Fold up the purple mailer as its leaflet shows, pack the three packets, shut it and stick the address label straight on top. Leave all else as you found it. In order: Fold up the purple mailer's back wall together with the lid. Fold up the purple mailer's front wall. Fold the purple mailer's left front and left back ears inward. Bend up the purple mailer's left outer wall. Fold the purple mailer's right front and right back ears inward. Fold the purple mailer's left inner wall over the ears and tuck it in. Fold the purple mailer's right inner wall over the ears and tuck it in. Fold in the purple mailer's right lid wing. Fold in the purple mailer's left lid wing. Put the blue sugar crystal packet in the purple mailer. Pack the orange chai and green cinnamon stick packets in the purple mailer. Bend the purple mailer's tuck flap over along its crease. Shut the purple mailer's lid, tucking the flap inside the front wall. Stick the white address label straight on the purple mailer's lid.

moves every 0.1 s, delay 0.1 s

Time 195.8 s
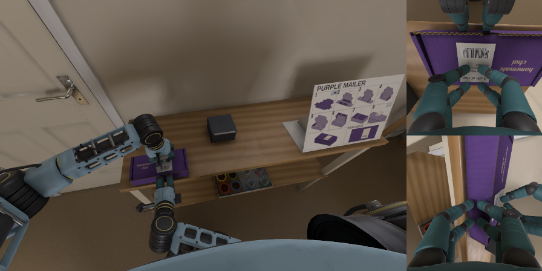C553 R463645307483553583489415552004t519492631i519512630m481512630r481493631e546616243 L459635328497599516402500480012t518514631i519486631m481485631r481515631e400579273 E488553

Ri500507502m500508502 L503509480495500499500t501504500i500495501
Ri500508503m500510503 L502509485
Ri500509503m500510503 L501508491498500500500
hold
Lt500500501i500502500m500504499r500496499
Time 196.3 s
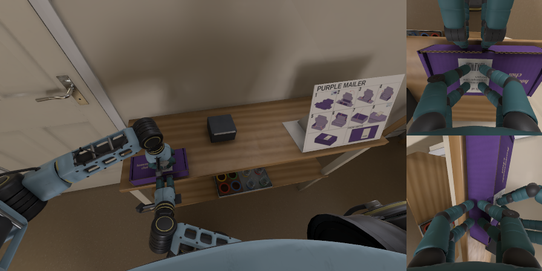C553 R463646307483554583489416552005t519492631i519514631m481514631r481493631e546616243 L460636323499599511402501480014t519516630i519485630m481485631r481515631e400580272 E488553

Lt500496499i500508498m500509497r500491497
Lt500493498i500513496m500513495r500487495
R503496500i500500499m500499500 L496500498500500500500t500495498i500509496m500508496r500492496
R509491494i500499500m500499500 L491489497500500499500t500507501i500493501m500492501r500509501
R520486491t500498500i500502500m500502500r500498500 L479479495501500498500t500520503i500475504m500477503r500524503
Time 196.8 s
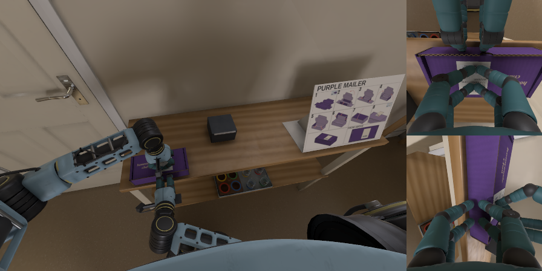C553 R464645306483554583489416552007t519492631i519515632m481515632r481493631e547616242 L459636322498599510402500481000t519511628i519495627m481493628r481507628e400580271 E488553

R533483493t500490500i500508500m500508500r500490500 L464475491504499496500t500523503i500471504m500473503r500527503
R544482498t500479500i500519499m500520499r500478500 L452477486506499495500t500516501
R552481505t500477500i500520499m500520499r500475500e548498499 L443482484508499494500m500488500
R557482509t500482500i500514499m500513499 L439484483509500493500r500505500
R559481512i500507500m500506500r500489500 L437485483509500493500
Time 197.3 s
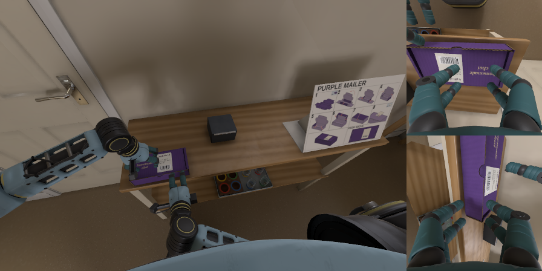C553 R479638305483554583489416553044t519471631i519531631m481532631r481472631e559616239 L443628318505598517402508480053t519535631i519466632m481466631r481533631e386575259 E488553

R560481512 L437485483509499493500
R561481512501501500500 L437485483509499493500
R551484509 L448487485507499495500
R532490506 L467491491
R515495503 L486496496502500499500
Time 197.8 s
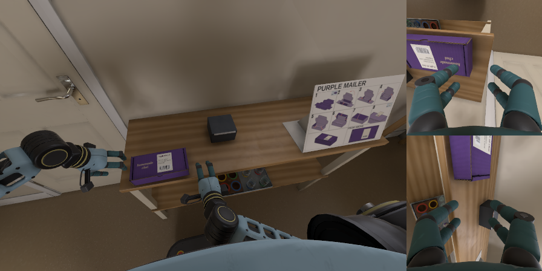C553 R501631310483554583489416553054t519465631i519535631m481535631r481465631e581611240 L418622312514595529404520481054t519535631i519465632m481465631r481535631e373561233 E488553

L496499499
hold
hold
hold
hold
